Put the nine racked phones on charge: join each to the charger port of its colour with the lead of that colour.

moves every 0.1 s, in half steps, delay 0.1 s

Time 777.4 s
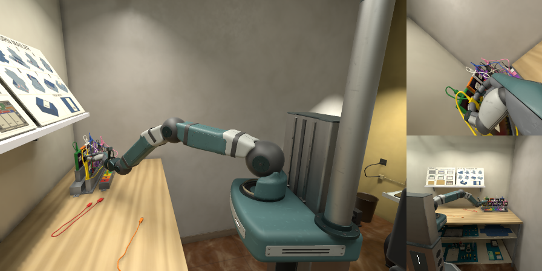C512 R355582491401497486486504599001t520536606i519558608m506545563e474535435

R499508498
hold
hold
R500508500t499512493i502487492
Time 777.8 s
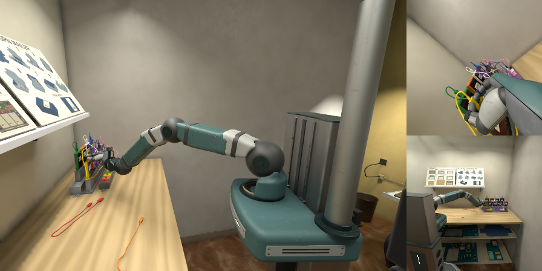C512 R355582491401497486486504599001t520536606i519558608m506545563e474535435

hold
hold
hold
hold
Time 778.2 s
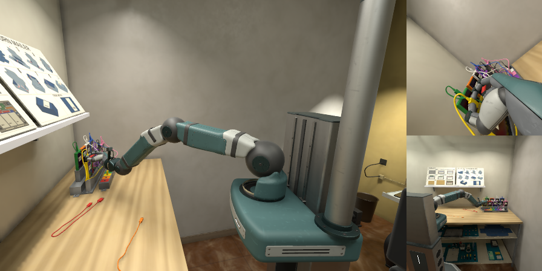C512 R355582491401497486486504599000t518536606i524557607m506545563e474535435

hold
hold
R496506501504500499500t501511495i497490494
R497504503507500496500t501510495i497491494
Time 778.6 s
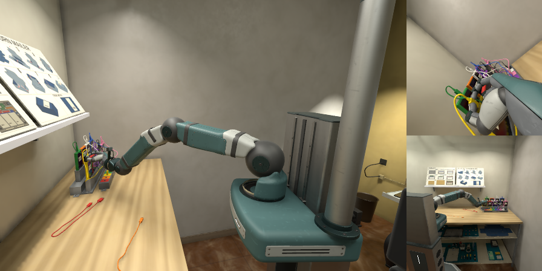C512 R355582491401497486486504599000t518536606i524557607m506545563e474535435

R499506503t501509496
Ri499491494
Rt501508497i500492495
R498506501t500508497
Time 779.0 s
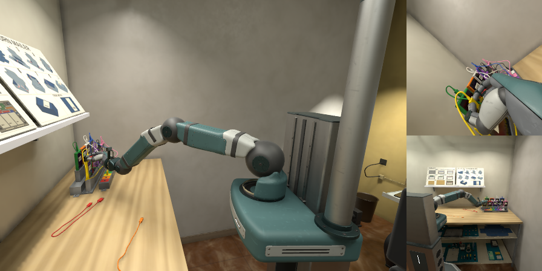C512 R355582492401499486486501599000t519536606i519558607m506545563e474535436

hold
R497506499
hold
hold
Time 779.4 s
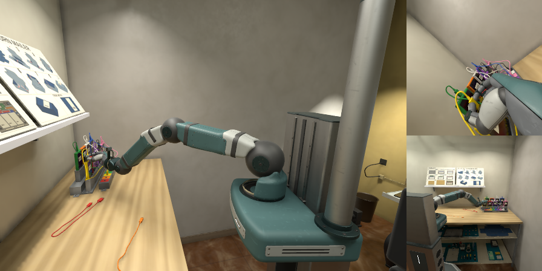C512 R355582492401499486486501599000t519536606i520558607m506545563e474535436

R500506500
hold
hold
hold
hold
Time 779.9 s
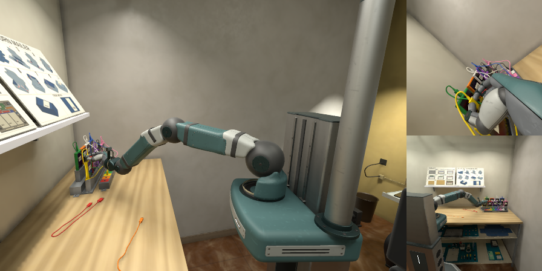C512 R355582492401499486486501599000t519536606i520558607m506545563e474535435

R499510498502500499500t500510495i501490494
R499512498504500499500t500511494i501489493
R497514499503500497500
R497514499503500497500t500511495
R499514496
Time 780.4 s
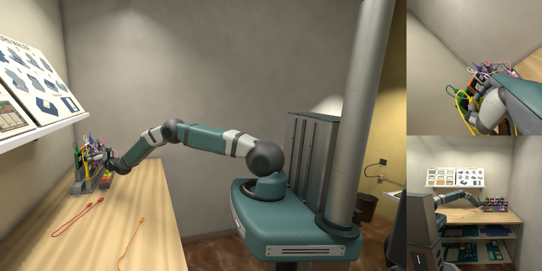C512 R355583492401500486486499599000t519537605i518558607m506545563e474536436

R501514497
R500514500
R498512501
R497512499
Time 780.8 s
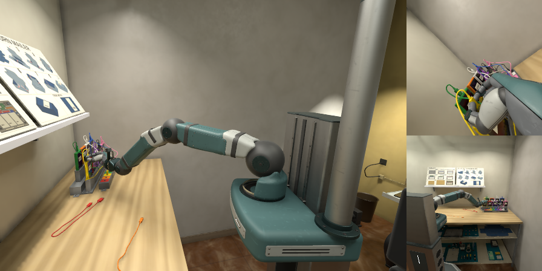C512 R355583491401501486486498599000t520537605i518558607m506545563e474536436

R497512497
hold
R499512498
hold
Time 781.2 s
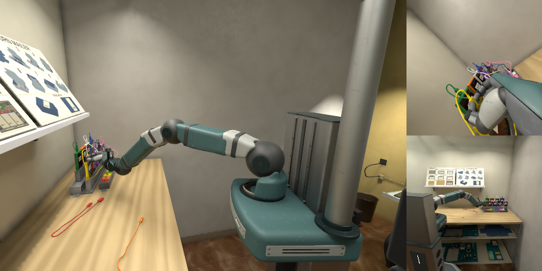C512 R355583491401501486486498599000t520537605i518558607m506545563e474536435

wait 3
Rt498510495i502488492
hold
hold
R497516499501500497500t499515492i504483489
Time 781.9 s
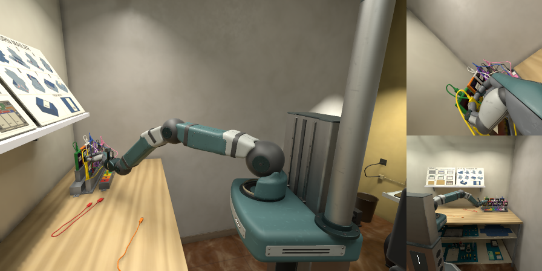C512 R355583491401501486486498599000t519537605i518558607m506545563e474536435

R497518499503500497500t499517491i504482488
R497522499503500497500i504482487
R495524497503500497500i504481487
R495526497504500494500
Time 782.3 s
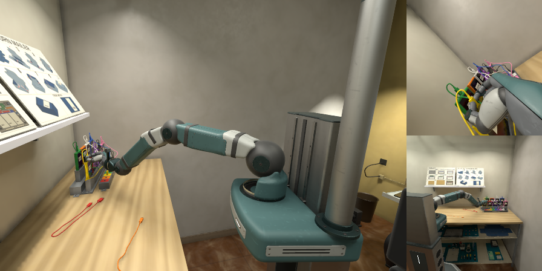C512 R354584491401503486486495599000t519538605i519558607m506545563e473537435

R497524499t501517489i504482489
R497524499501500497500
hold
hold
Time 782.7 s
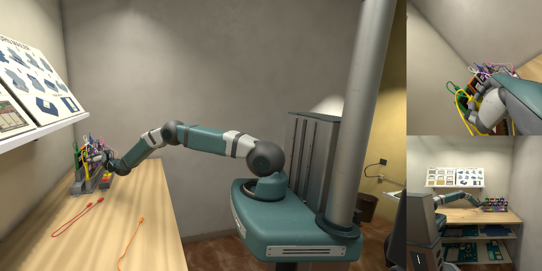C512 R354584491401504486486492599000t521538605i518558607m506545563e473538436

R497522499
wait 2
R497514499
R499504498
R500498500
